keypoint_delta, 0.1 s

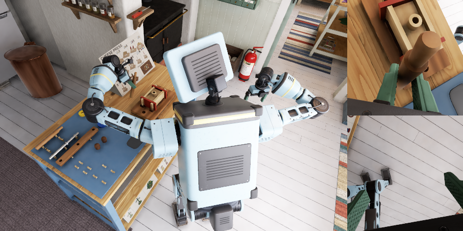R 546 953 954, 0 100 1, 98 -1 21, 110. L -208 898 1003, 48 87 10, 37 -10 -92, 20. Base. Camera 1892, 3 76 65, 100 -4 0

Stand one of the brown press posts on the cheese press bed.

R500500500 L536496530509492514518489497 B500500500
